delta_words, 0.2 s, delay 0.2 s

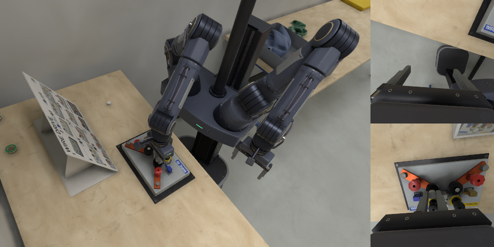R 20 849 515, 1 100 0, -60 0 80, 20. L 354 796 479, 0 100 0, -76 0 65, 110. Base. Camera 1791, 11 77 63, 99 -15 0

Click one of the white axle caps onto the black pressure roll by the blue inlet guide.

R down 9 away 1 close 20 L right 0 B500500500
